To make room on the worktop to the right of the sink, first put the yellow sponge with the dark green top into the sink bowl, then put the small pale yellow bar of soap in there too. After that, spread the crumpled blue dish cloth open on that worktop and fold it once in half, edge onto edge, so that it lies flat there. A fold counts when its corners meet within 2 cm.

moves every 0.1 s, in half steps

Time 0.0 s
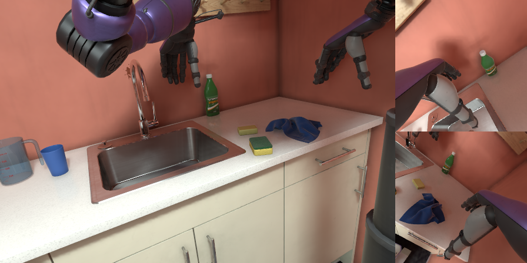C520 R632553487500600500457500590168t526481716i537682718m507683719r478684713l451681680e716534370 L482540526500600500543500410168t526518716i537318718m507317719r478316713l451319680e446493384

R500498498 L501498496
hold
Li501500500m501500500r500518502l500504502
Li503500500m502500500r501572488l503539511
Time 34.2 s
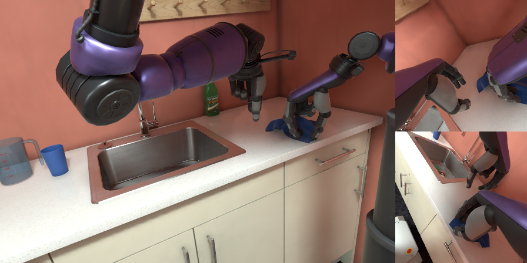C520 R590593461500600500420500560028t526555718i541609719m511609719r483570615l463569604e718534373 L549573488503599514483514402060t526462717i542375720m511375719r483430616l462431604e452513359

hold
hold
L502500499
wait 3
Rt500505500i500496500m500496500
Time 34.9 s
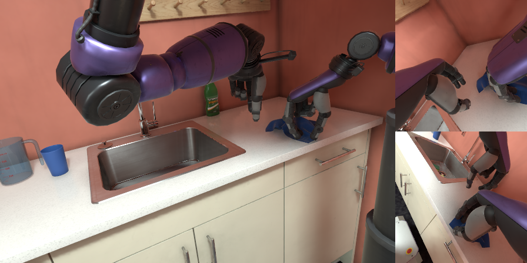C520 R589593461500600500420500560028t526555718i541609719m511609719r483570615l463569604e718534373 L549574488503599514483514402060t526462717i542375720m511375719r483430616l462431604e452513359

hold
Ri500496500m500495500
R500506498t500506499i500496500m500495500
R500504498t500506499i500496500
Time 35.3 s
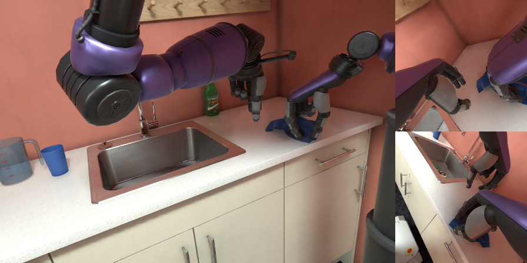C520 R590593461500600500420501560018t526559718i541603719m511602719r483570615l463569604e718534373 L549574488503599514483514402060t526462717i542375720m511375719r483430616l462431604e452513359

Ri500496500m500495500
Rt500504500i500496500m500495500
R503504497i500496500m500495500
Rt500503500i500496500m500495500
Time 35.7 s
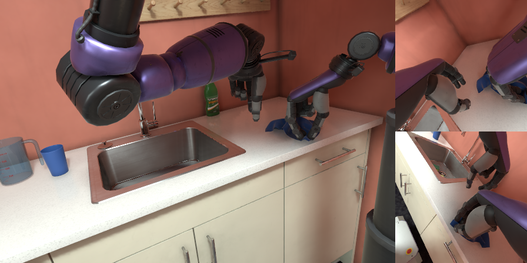C520 R590593461500600500420500560007t527564717i541598719m511596719r483570615l463569604e718534373 L549574488503599514483514402060t526462717i542375720m511375719r483430616l462431604e452513359

Rt500504500i500496500m500495500
R500506498t500504500i500496500m500495500
Rt500505500i500496500m500495500
R500504498t500506500i500496500m500495500
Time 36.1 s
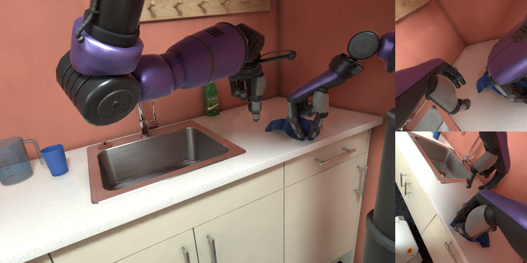C520 R590593461500600500420501560000t526566718i541593719m511590719r483570615l463569604e718534373 L549574488503599514483514402060t526462717i542375720m511375719r483430616l462431604e452513359

Rt500507499i500495500
R500504498t500507499i500495500
Rt500508499i500496500
hold
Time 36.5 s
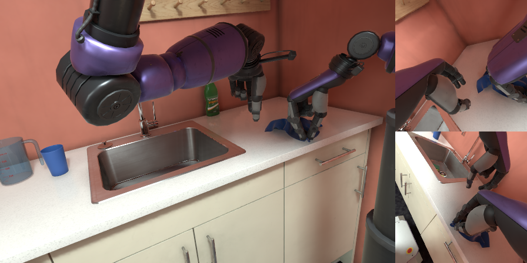C520 R590593461501600500420501560000t526568719i542589720m511589720r483570615l463569604e718534373 L549574488503599514483514402060t526462717i542375720m511375719r483430616l462431604e452513359

R500504498t500508497i499497499m500496498
Rt501517494i498492497m499492496r500501496l501500496
R500502498t502525491i497488496m499488494r500500495
R500502498t502527491i497488496m499488494r500500495l501501495
Rt502527491r500500495l501501496
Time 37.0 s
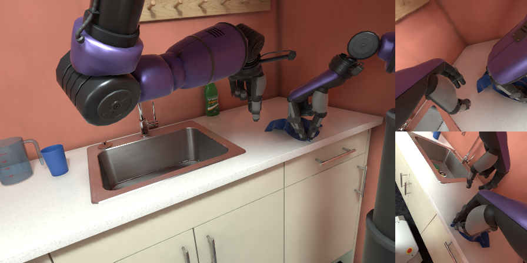C520 R590593461500600500420500560000t526569718i542587720m511589720r483570611l463569600e718534373 L549574488503599514483514402060t526462717i542375720m511375719r483430616l462431604e452513359

Rr500501495l501501496
Rr500501495l501501496
Rr500501495l501501496
R501502496503500503500r500501495l500501496 L506502499500498502500t500493500i500509500m500508500
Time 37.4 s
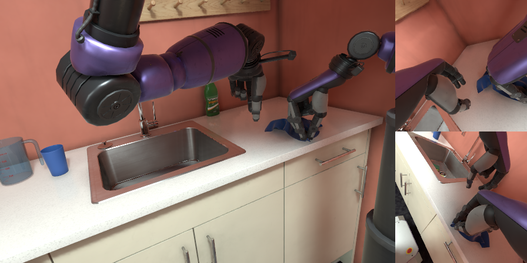C520 R590593461500600500420500560000t527569719i542587720m511589720r483571605l463571594e718534373 L549574488503599514483514402060t526462717i542375720m511375719r483430616l462431604e452513359

R501498494506502508500r499501495l500501496 L516506504500492502500t500489500i500511500m500511500
R502496490509504513500l500501497 L531512508498486501500i500506499m500505500
R506492485516508518500r499502497l500501497 L548520514498478501500t500498501i500503500m500504500
R506488483519510523500l500502498 L557526520498472501500t500498500i500501500e597534542
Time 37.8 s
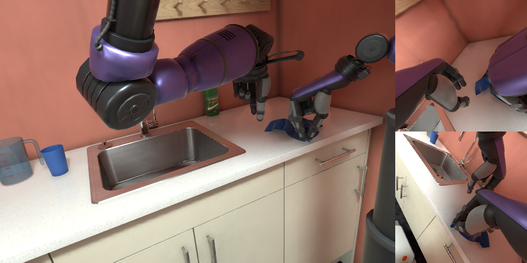C520 R589592460493600506422490562000t527569719i542587720m511589720r483572600l462572590e723530365 L554577490502599512493512401042t526452717i542384719m511384719r483430616l462431604e461518362

R505488481521510526500r500503498l500501499 L565532520498468501500t500501500r499500499l501500500e610532545
R504490484520508521500 L553540517499474504500t500498500r499500500
R503494486515506516500r500502499 L533550510499484504500t500497500i500502500m500501500r500500499
R502494492510504511500 L512552503t500499500i500501500m500500501r500500501
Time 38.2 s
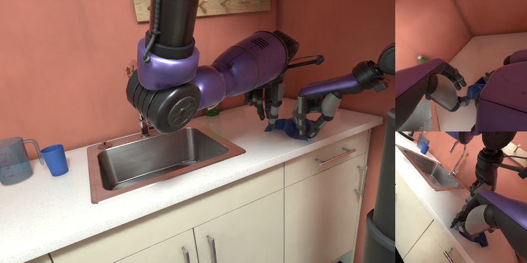C520 R589590458478596519429471564000t527569719i542587720m511589720r483575598l461573589e728523349 L564585494498600509512509401038t527451718i542386719m511386719r482430615l463431604e481524367

L502544499m500499500
L500530498i500499500m500499500
R500500498
L501502496
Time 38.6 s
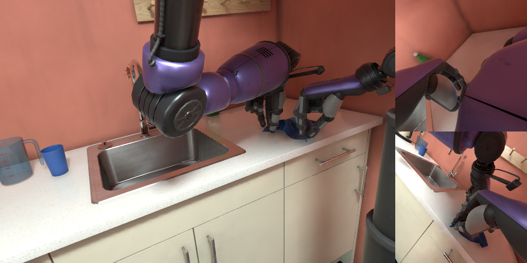C520 R589589458477595521430468564000t527569719i542587720m511589720r483575598l461573589e728522346 L565592494498600509512509401038t526450717i542386719m511385719r483430616l463431604e482526365

hold
hold
hold
Lt500496500i500505500m500505500
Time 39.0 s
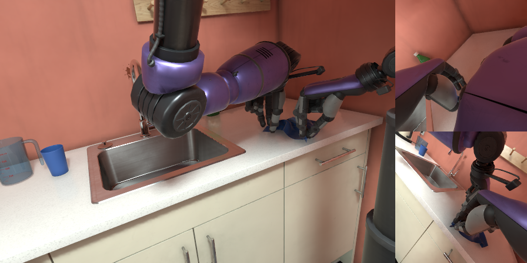C520 R589589458477595521430469564000t527569719i542587720m511589720r483575598l461573589e728522347 L564592494498600510512510401038t526450717i542386719m511385719r483430616l463431604e482526365

hold
Lt500496500i500505500m500505500
Lt500496500i500506500m500505500
Lm500505500
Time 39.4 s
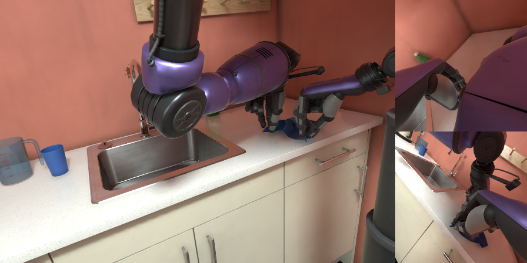C520 R589589458477595521430469564000t527569719i542587720m511589720r483575598l461573589e728522347 L564592494498600510512510401026t527445717i542393720m511393720r483430616l463431604e482526365

Lt500496500i500506500m500505500
Lt499496500i500506500m500506500
Lt499496500i500506500m500505500
Lt500496500i500506500m500506500
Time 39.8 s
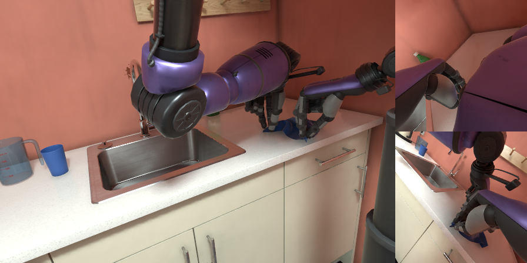C520 R589589458477595521430469564000t527569719i542587720m511589720r483575598l461573589e728522347 L564592494498600510512510401014t526440717i542401720m511399720r483430616l463431604e482526365

Lt500496500i500506500m500506500
Lt500496500i500506500m500506500
Lt500496500i500507499m500506499
Lt500496500i500507499m500506499
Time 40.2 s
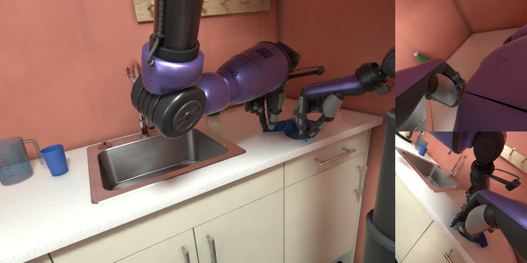C520 R589589458477595521430469564000t527569719i542587720m511589720r483575598l461573589e728522347 L564592494498600510512510401002t526436718i542409719m511407719r483430616l463431604e482526365

Lt500496500i499506500m500505500
Lt500495500m500504500
Lt500495500m500503500
Lt500494500i500502499
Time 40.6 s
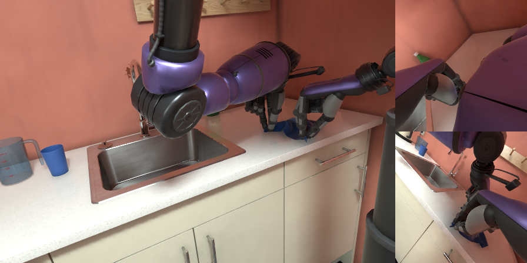C520 R589589458477595521430469564000t527569719i542587720m511589720r483575598l461573589e728522347 L564592494498600510512510401000t526434719i542411720m511411720r483430616l463431604e482526365

Lt500497499m500501499r500500499
Lt501488496i499506497m499506497r500499497l500500498
Lt502479493i498508497m499509496r500500495l501500496
Lt503472491i497510496m499511495r500500495l501499496
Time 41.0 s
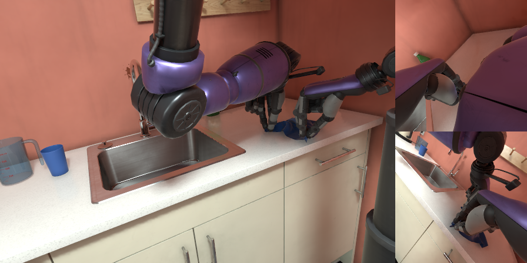C520 R589589458477595521430469564000t527569719i542587720m511589720r483575598l461573589e728522347 L564592494498600510512510401000t525434719i542415719m511415718r483430612l463431601e482526365

Lr500500495l501499496
Lr500499495l501499496
Lr500499495l501499496
Lr500499495l501499496
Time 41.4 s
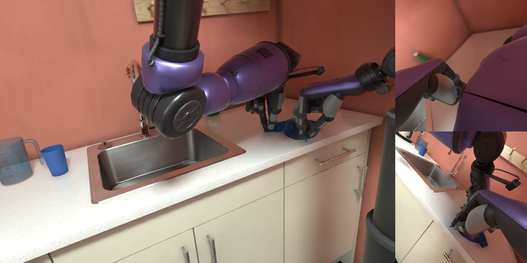C520 R589589458477595521430469564000t527569719i542587720m511589720r483575598l461573589e728522347 L564592494498600510512510401000t526434719i542415719m511415718r483429606l463429596e482526365

Lr500499495l500499496
Lr499499495l500499496
R498496500 L498494501502502500500r499499495l500499496
R495488505499500498500 L492484506502506500500r499498496l500499497
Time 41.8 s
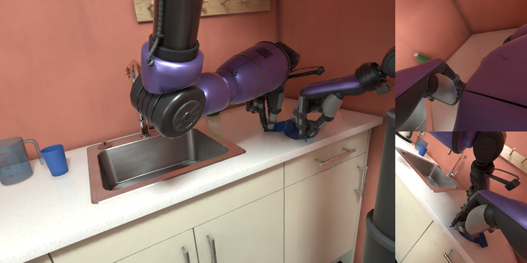C520 R589589458477595521430469564000t527569719i542587720m511589720r483575598l461573589e728522347 L564592494498599511511511401000t526434719i542415719m511415718r483428600l462428591e482526365

R491476512497500497500 L484470515502510499500l500499498e465474526
R485464519495500495500 L474458524502516499500r500497498
R476452523495500495500 L462444530504520499500
R463440526494500492500e451552599 L451432533504522499500
